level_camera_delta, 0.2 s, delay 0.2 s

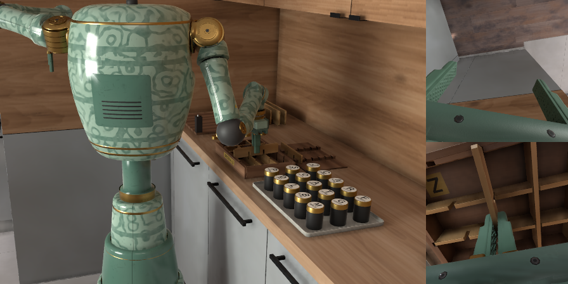R 165 612 1862, 4 100 0, -32 1 95, 5. L -596 371 2156, 0 100 0, -100 0 6, 110. Base. Camera 674, 0 30 95, 100 -1 0

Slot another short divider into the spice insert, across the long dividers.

R500511501499500503495 L500500500
